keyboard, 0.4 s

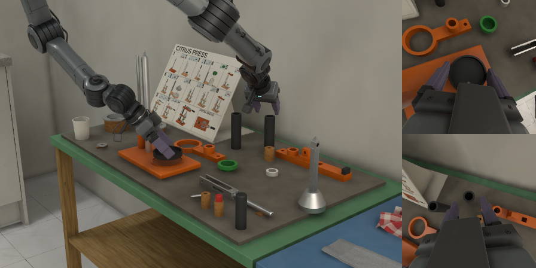R 202 529 1745, 26 74 62, 92 1 -39, 52. L -108 622 1650, 63 77 8, 12 1 -99, 87. Base. Camera 1467, 0 33 94, 100 1 0

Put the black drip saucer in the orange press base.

R> f2 w2 L> a1 f2 x9
